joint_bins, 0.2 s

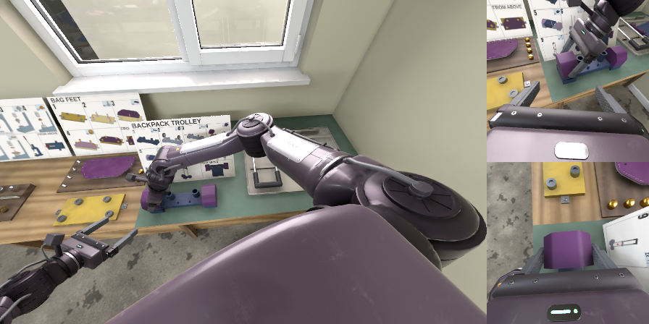R joints 72 3 -103 65 -38 -9 -100, 545 153 71, 24 45 -86, 91 -41 4, 88. L joints 28 88 -71 115 -2 11 -122, 449 255 142, 55 -61 -56, -74 -67 0, 110. Torso joints 759. Base. Head -30 54. Camera 119 -34 711, 50 -30 -81, -50 -87 0

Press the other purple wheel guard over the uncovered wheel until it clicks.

128 130 128 129 128 129 127 181 128 128 128 128 128 128 128 255 128 128 128 128 128 128
